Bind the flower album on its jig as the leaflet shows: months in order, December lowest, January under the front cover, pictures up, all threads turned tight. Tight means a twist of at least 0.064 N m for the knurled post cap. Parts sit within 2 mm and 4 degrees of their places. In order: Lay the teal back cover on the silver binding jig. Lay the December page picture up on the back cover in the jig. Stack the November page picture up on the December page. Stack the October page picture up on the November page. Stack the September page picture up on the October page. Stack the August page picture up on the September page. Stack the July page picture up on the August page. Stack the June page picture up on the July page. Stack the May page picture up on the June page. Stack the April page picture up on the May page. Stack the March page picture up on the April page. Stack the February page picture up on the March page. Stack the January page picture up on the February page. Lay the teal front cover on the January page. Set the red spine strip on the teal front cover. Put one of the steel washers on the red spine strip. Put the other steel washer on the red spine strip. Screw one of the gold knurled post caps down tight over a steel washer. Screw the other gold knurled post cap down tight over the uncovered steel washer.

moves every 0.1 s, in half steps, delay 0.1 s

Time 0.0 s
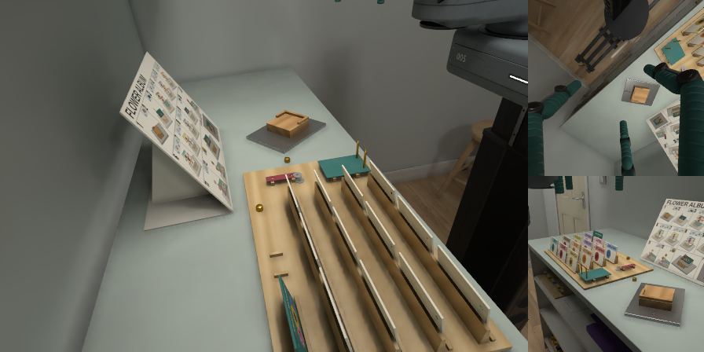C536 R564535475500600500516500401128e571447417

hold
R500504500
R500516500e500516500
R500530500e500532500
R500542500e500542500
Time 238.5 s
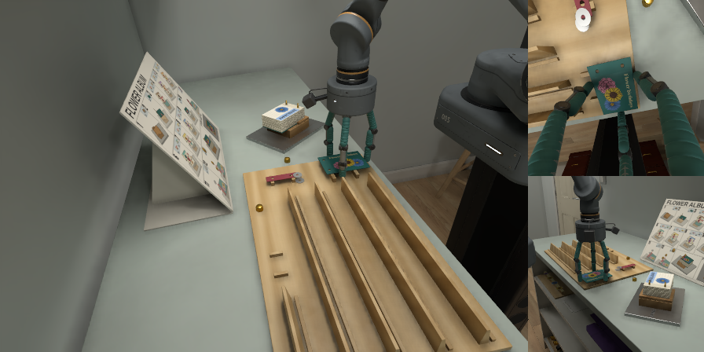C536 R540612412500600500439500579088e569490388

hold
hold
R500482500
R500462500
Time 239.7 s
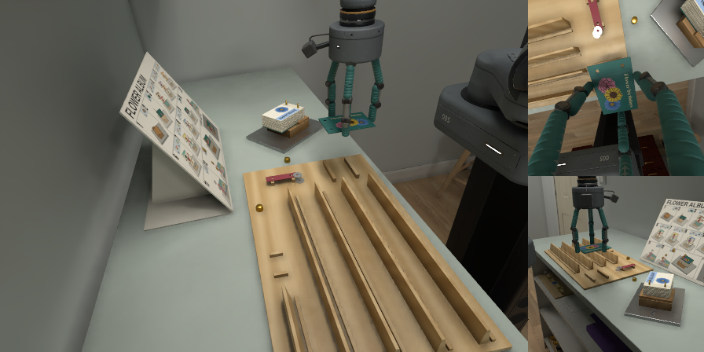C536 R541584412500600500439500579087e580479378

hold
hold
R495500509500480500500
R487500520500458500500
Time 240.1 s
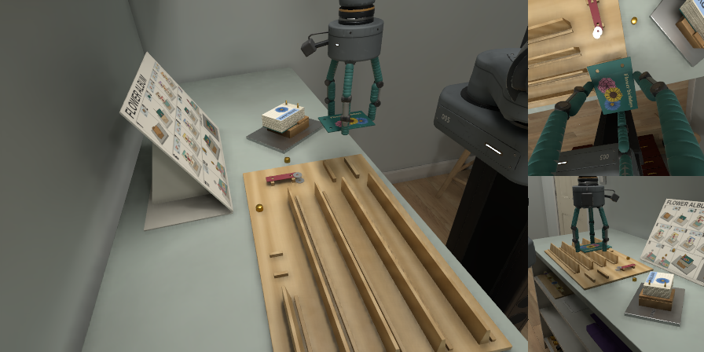C536 R540584412500600500437500578087e579479378

R478500531500438500500
R473500538500424500500e477516525
R473500538500418500500
R475500538500418502500
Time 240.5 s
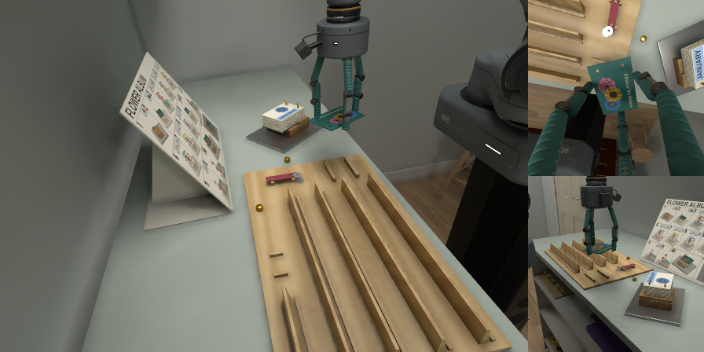C536 R536584419501600500408501538087e575482383

R473500540500418502500
R471500540502416500500
R473500540502416500500
R473500538500418502500
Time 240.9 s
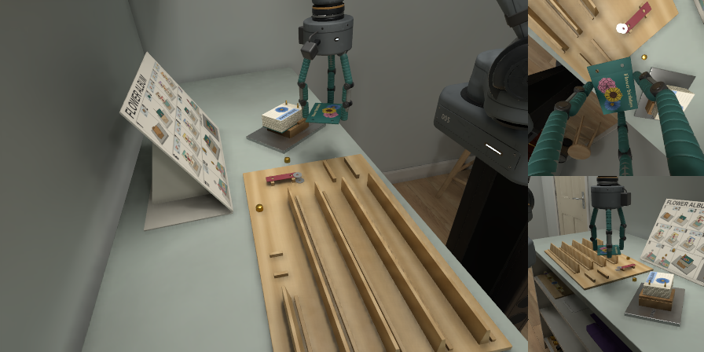C536 R530584428501600500403501476087e569484388

R473500540500418502500
R473500540500416500500
R473500540500416500500
R473500540500416500500e477518527
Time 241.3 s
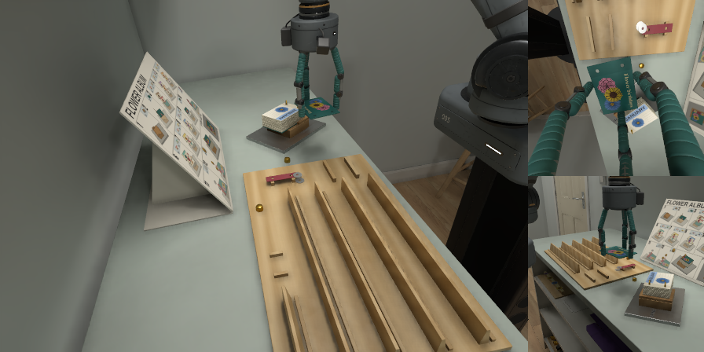C536 R523584437500600500442500418087e561488397

R473500540500418502500
R473500538500418502500
R471500538500416500500
R471500540500416500500
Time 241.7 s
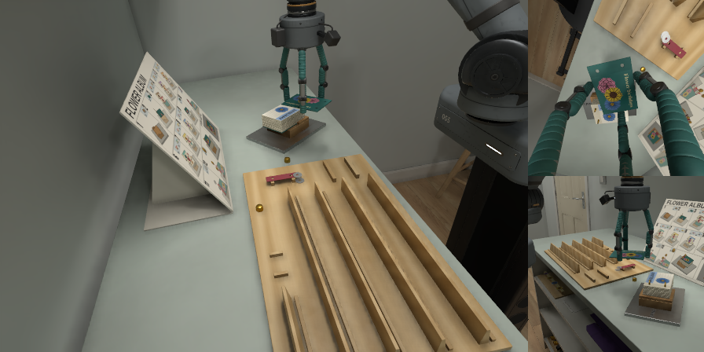C536 R518584445500600500494500400087e557490402

R473500540500418500500
R475500540500418502500
R473500538500416502500
R473500538500416502500
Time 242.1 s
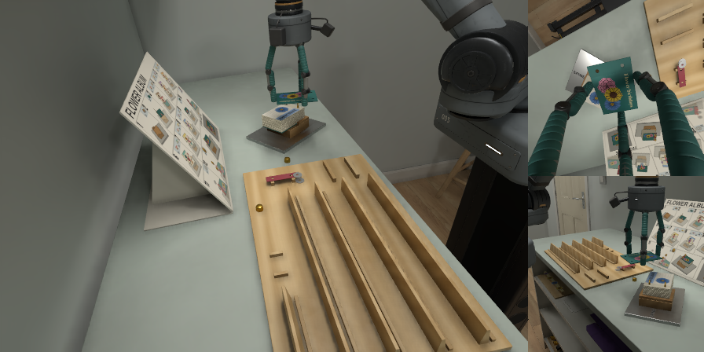C536 R512584455500600499561499421087e549493411

R473500540502418502500
R473504540502420502500
R480522531500436500500e480524529
R487542520500458500500
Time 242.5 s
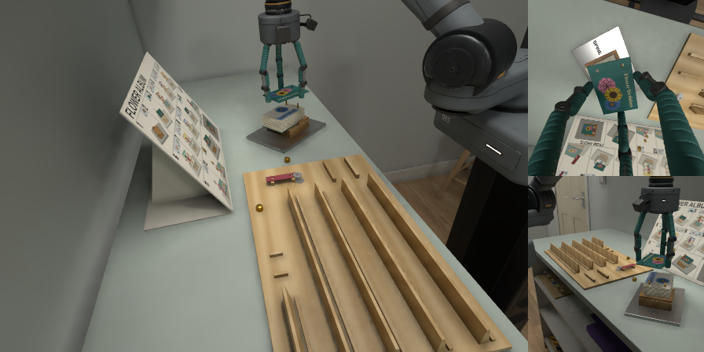C536 R507585462500600500593500462087e545495417

R493544509502478502500
R496532503502492502500
R500518500
hold
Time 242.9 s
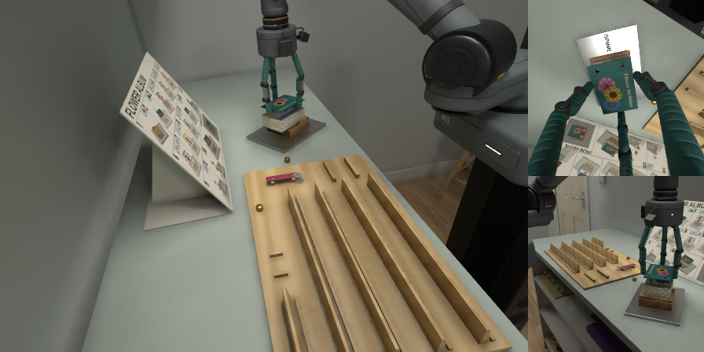C536 R505594464500600500597500476087e542500421

hold
hold
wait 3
R498504500
R496510501
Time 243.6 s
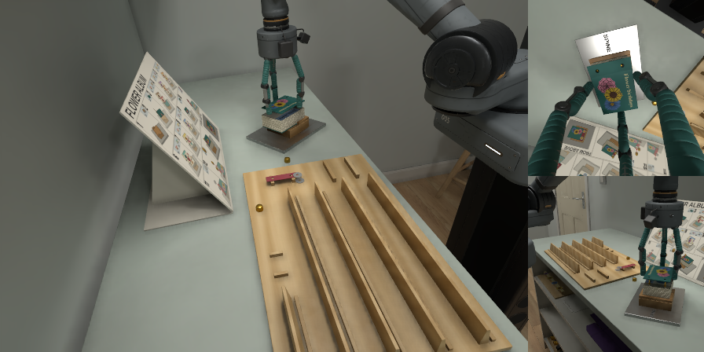C536 R505594464500600500597500476087e542500421

R496516501
R498520498500502500500
R500514498
hold
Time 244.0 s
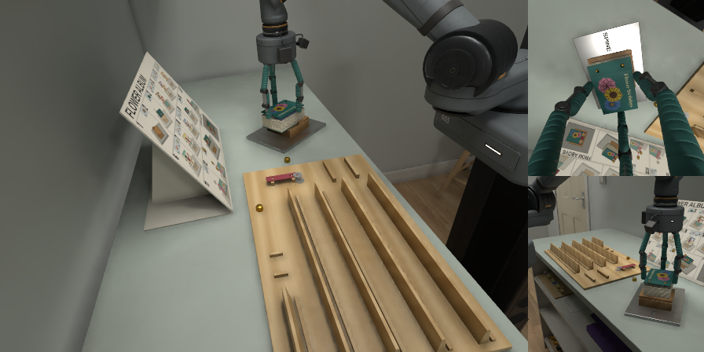C536 R505598464500600500597500475087e541502421

hold
R500500500500500500511
hold
hold
hold
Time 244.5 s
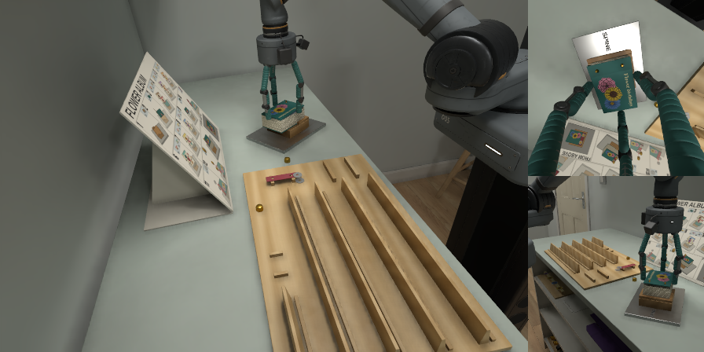C536 R505598464500600500597500475091e541502421

hold
hold
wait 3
R500480498
R501462490498504500489
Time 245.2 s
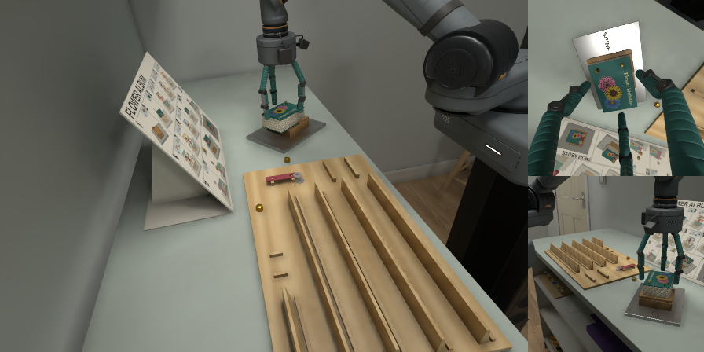C536 R505597464500600500597500475098e541502421

R505464459498516500500
R509478430500528500477
R508488410500534500500
R509496402500538500476
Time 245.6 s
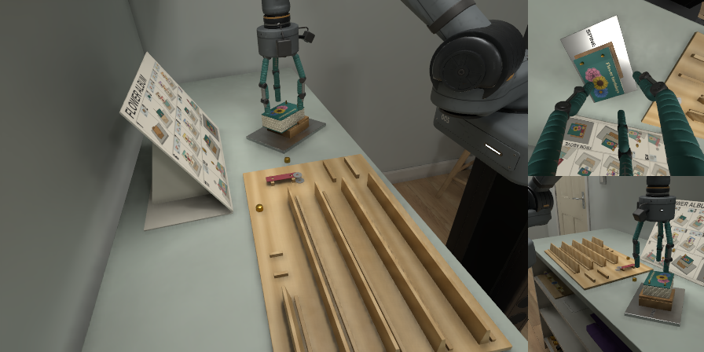C536 R506590450499600500591501458078e546495410

R511500404500538500500
R511500404498538498481
R509500402498538498500
R509500404500538500480
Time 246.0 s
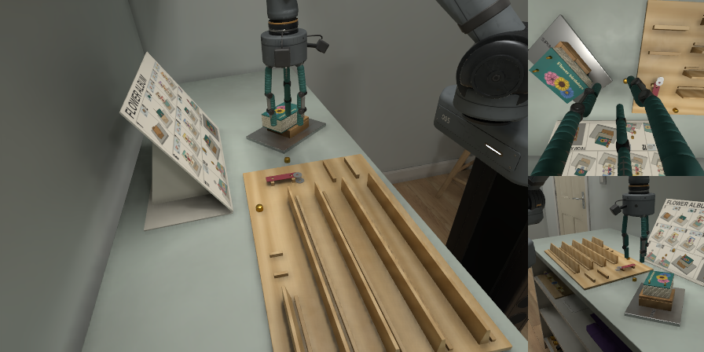C536 R508590429499600500575501433052e551491396

R511500404500538500500
R511502404498536500486
R509518414498534500500
R507534428498530500500
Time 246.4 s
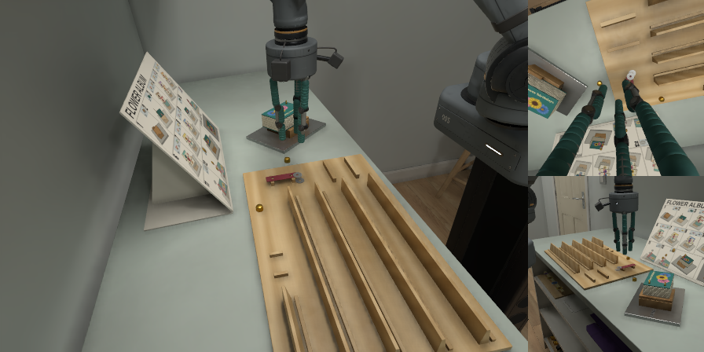C536 R509591411498600501556502417033e556488386

R502546457498518500500
R500550486
R500542500
R500528502
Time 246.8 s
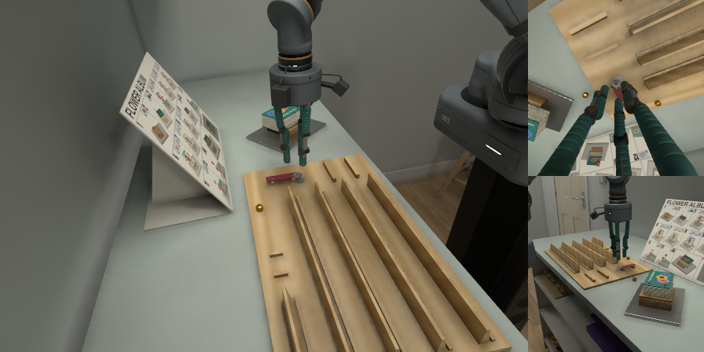C536 R510601403498600500547501412030e555491382

R500512500
hold
hold
hold
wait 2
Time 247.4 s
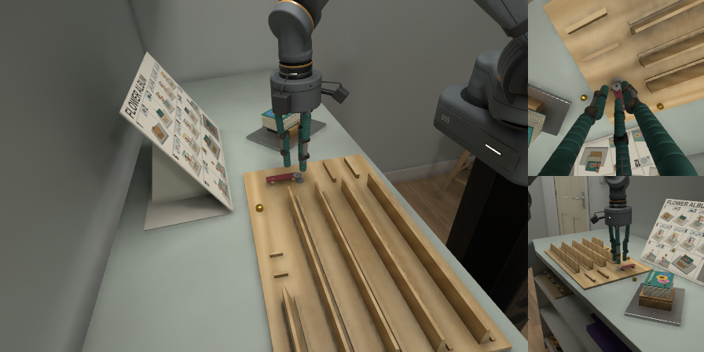C536 R510603403498600500547501412030e554492382

hold
R500514500502500500497
R498526498e496526501
R500526498e496524501
R500520498500498500500e498516500
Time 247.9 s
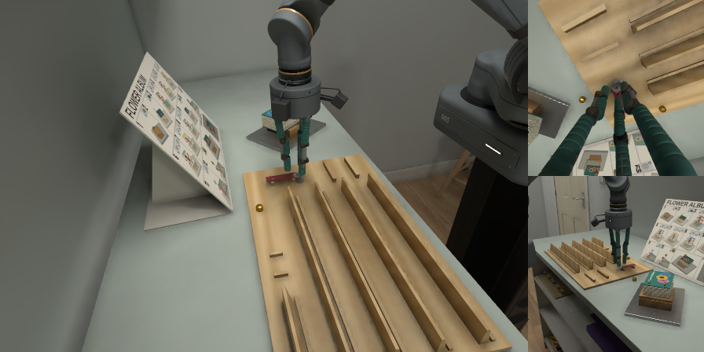C536 R510608403498600501547501412027e553496382

R500516500e494510503
R500514500500500500500e496510503
R500508500e494506503
hold
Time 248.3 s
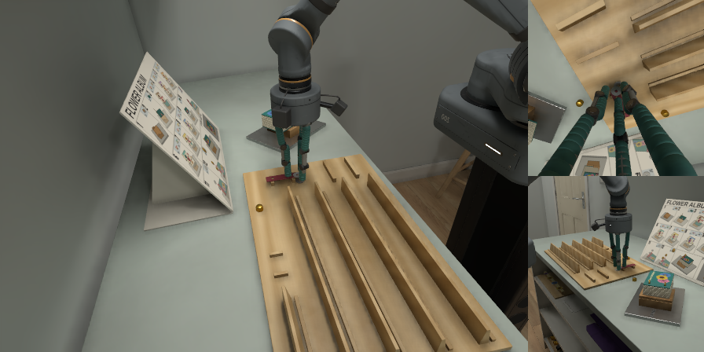C536 R510610403499600500547501412027e552497383

hold
R500502500500500500473
hold
hold
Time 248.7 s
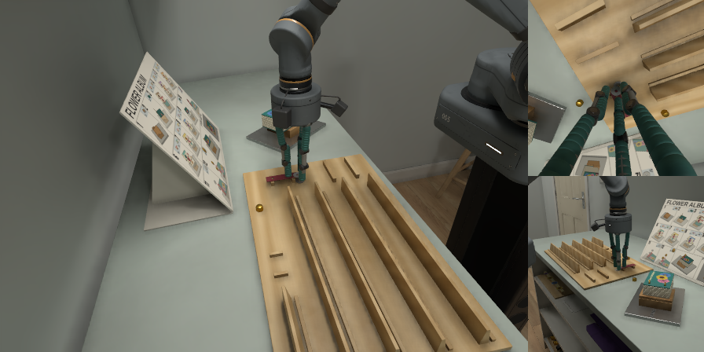C536 R510610403498600500547501412023e552497383

hold
hold
hold
hold
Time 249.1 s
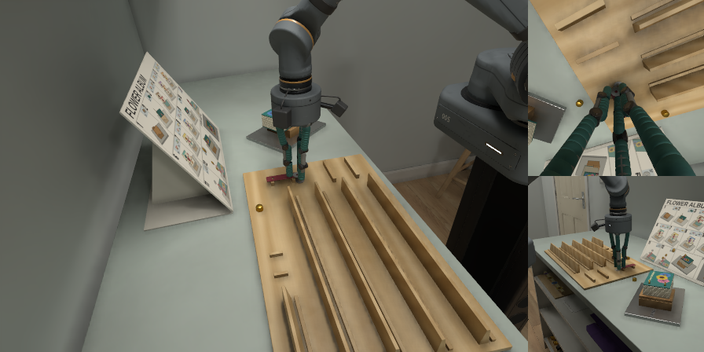C536 R510610403498600500547501412019e552497383

hold
R505490507
R511482519
R517486536
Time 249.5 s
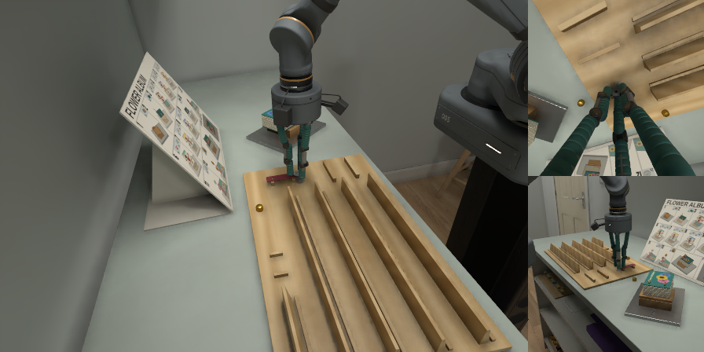C536 R510609404498600501547501412019e553497383

R523500547
R519516540
R513526524
R506524511
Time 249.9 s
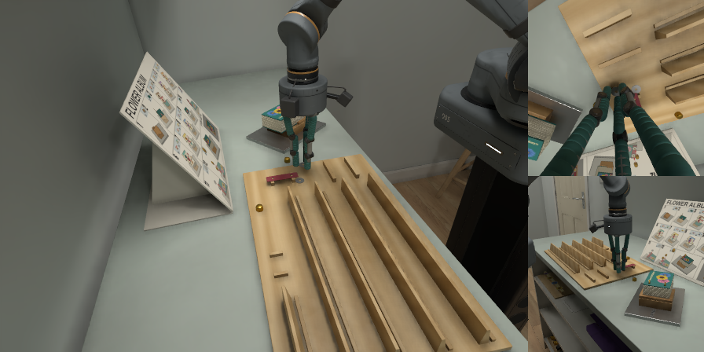C536 R515610412498600500547501412019e554496388

R503518504
R500510500
hold
hold
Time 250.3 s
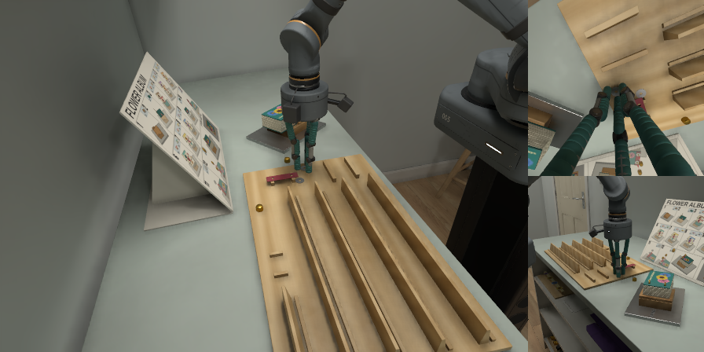C536 R515613413498600500547501412019e553498390

R500502500500500500510
hold
hold
hold
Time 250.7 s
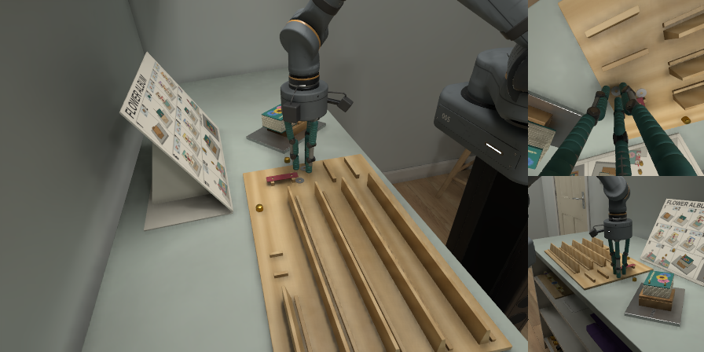C536 R515613414498600500547501412028e553498390

hold
hold
R502482498
R499458496500498500504
R486440488500482500500
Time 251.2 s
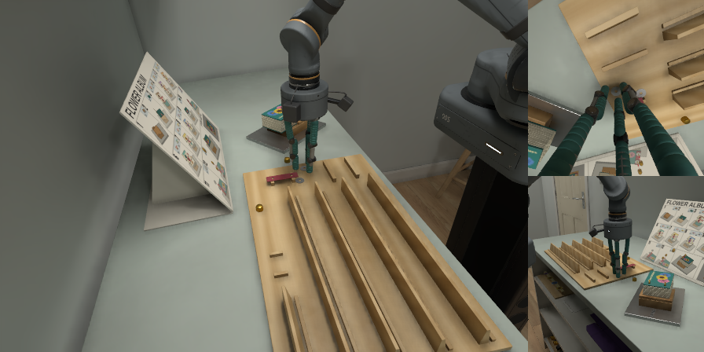C536 R515612413498600500547501412029e554497389

R472438475500462498510
R454460462502436498500
R443488451502420498508
R447508455500428498500
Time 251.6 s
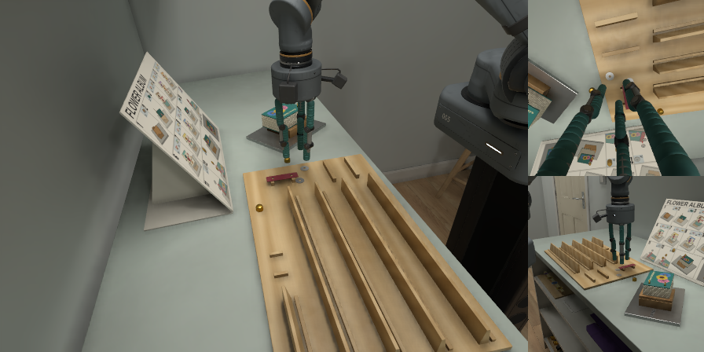C536 R510600408499600500570501428041e554492384

R461516469500448498500
R480520487500472500500
R495520495e494518499
R500514498
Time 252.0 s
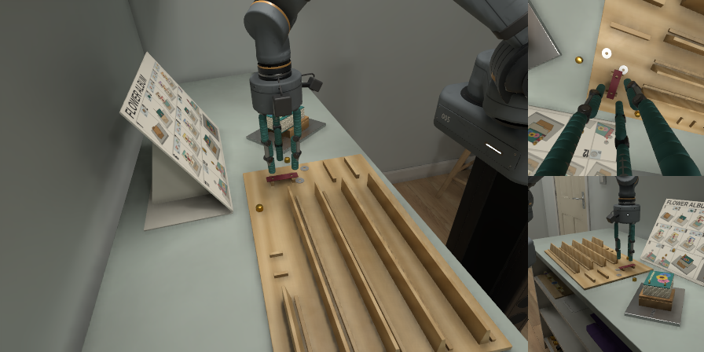C536 R501603401500600501593500462044e547497382

hold
hold
hold
hold
R500514500
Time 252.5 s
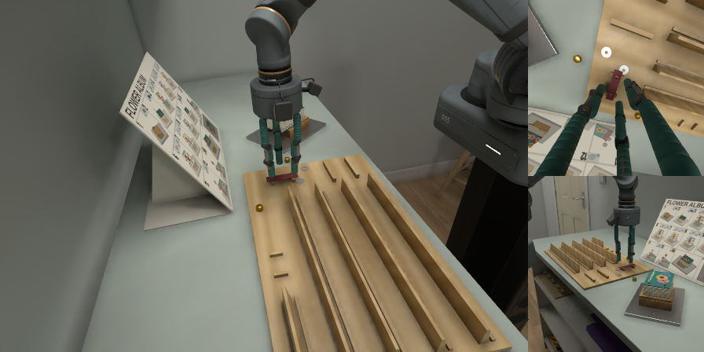C536 R501605401500600500593500462044e547497382

R498528500498500498494
R498530500
R498522502
R502512500
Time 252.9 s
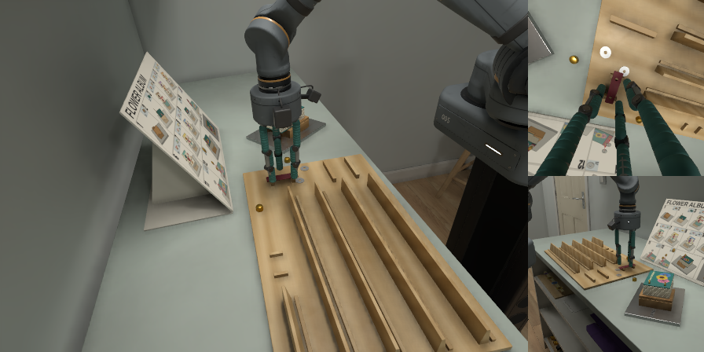C536 R501610401501600499593499462038e544500383

hold
hold
R500500500500500500480
hold
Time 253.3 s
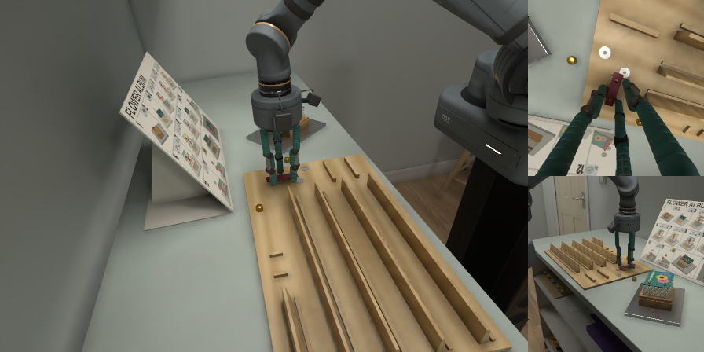C536 R501611401500600499592499462038e545500383

hold
hold
hold
hold
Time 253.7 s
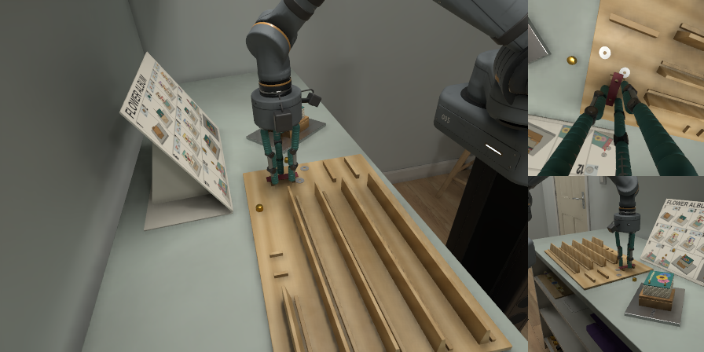C536 R501611401500600499592499462029e545500383

hold
hold
R500478500
R500452500
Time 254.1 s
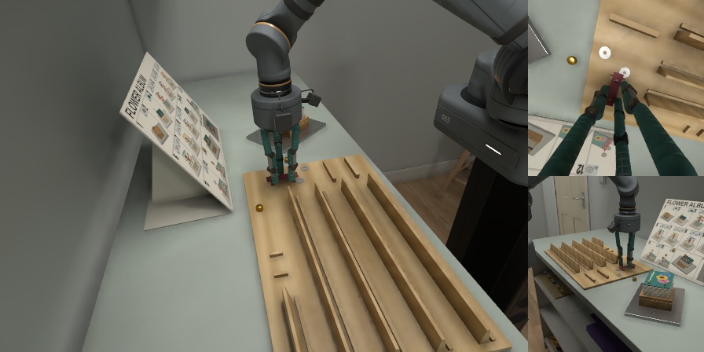C536 R501610401501600499592499462029e545499383

R501422504500502500500
R502406516500508500500
R507422554500520500500
R513454595500536498500
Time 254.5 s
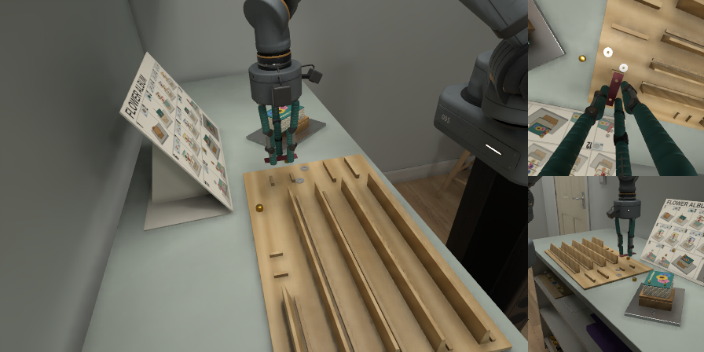C536 R501595403500600500592500460029e550492382

R514482621498546498500
R515496627500548500500
R517500627502548500500e489522570
R517500625502548500500
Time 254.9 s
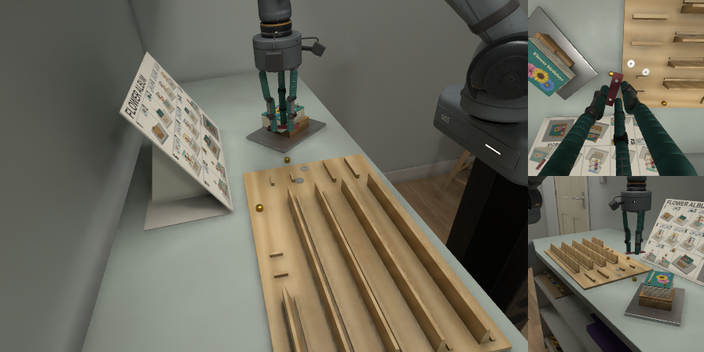C536 R504589426500600499575499434029e549491394

R517500625502548500500
R515500625502546500500
R514500615500542502500
R513502597500536502500
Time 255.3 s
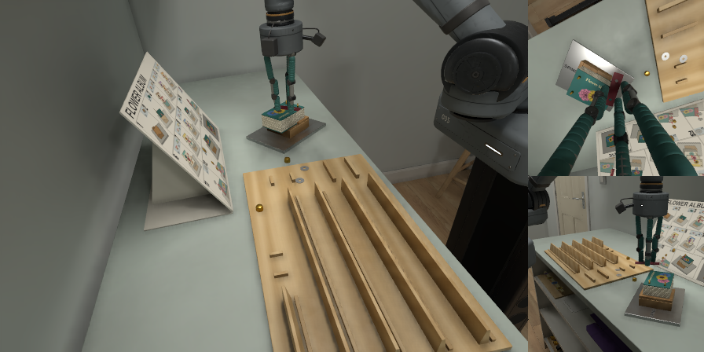C536 R508589454501600500546499411029e546496412

R509506567502526502500
R503510538502514502500
R500508514502506500500
hold
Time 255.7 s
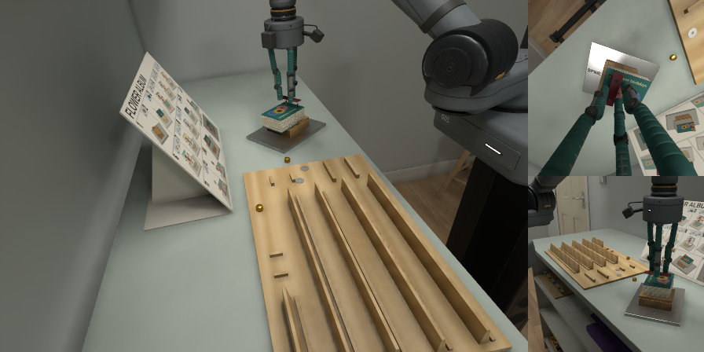C536 R511590470500600499527499404029e545500424

hold
hold
hold
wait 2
R507504509
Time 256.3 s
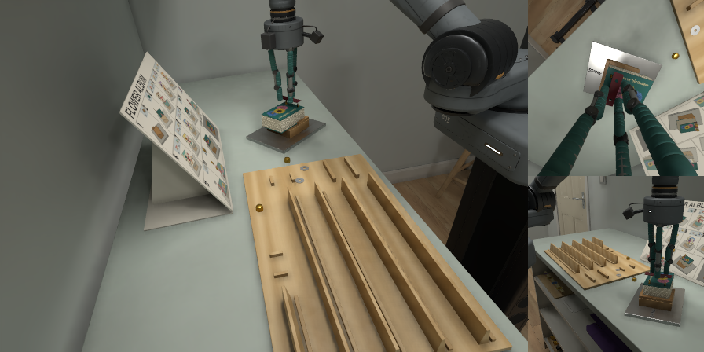C536 R511590470500600500527500404029e545500423

R514508516
R512512513
R504514503
R500514500
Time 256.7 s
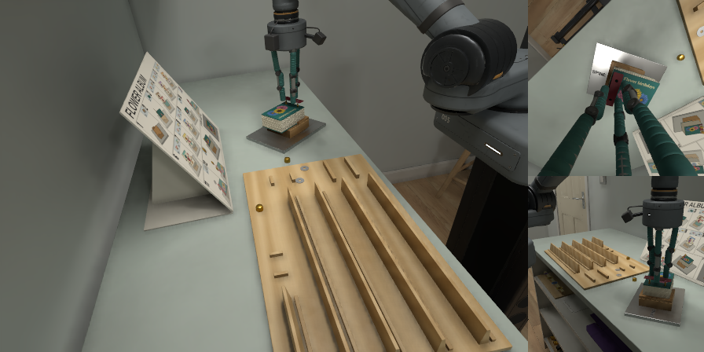C536 R513592472500600500527500404029e545501425

R500512500
R500512500
R500512500
R500508500
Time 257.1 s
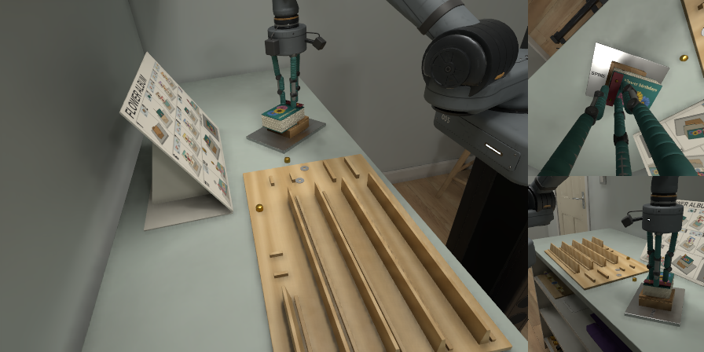C536 R513596472500600500527500404029e545502425

hold
hold
R500500500500500500513
hold
hold
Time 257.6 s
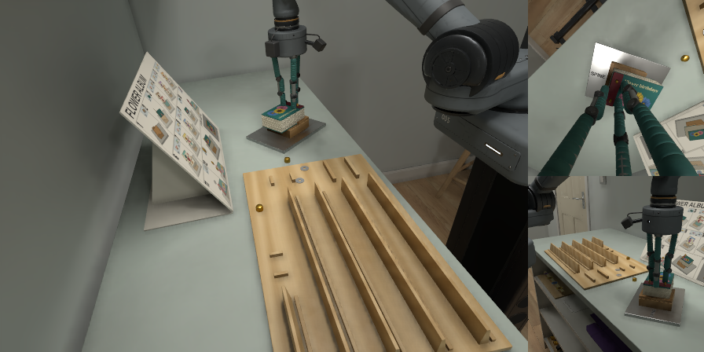C536 R513596472500600500527500404029e545503426

hold
hold
hold
R500480498
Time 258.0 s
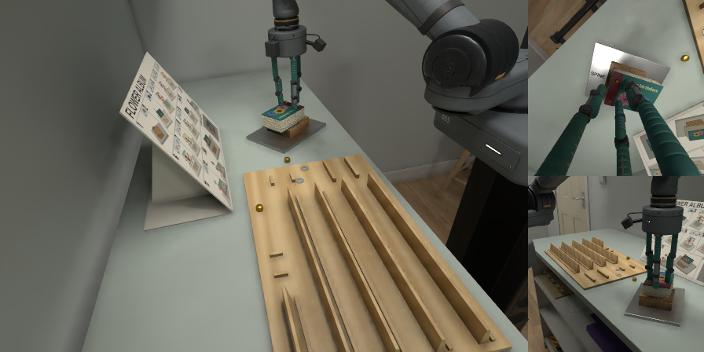C536 R513596472500600500527500404042e545503426

R500462488500498500500
R504466453500490500497
R507482416500482500495
R505492390500478500500e525474416
